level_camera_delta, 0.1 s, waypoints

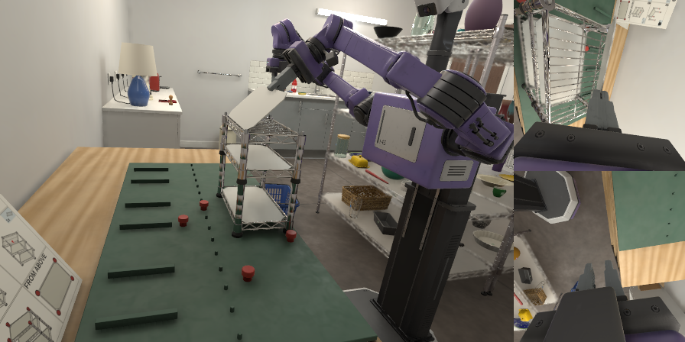R 87 84 1192, 2 100 1, -96 2 -28, 21. L 49 46 816, -68 70 -20, -68 -71 -20, 1. Base. Camera 407, 3 32 95, 100 -10 0

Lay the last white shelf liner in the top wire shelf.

R499500501500501501500 L500503500499500500519 B500500500
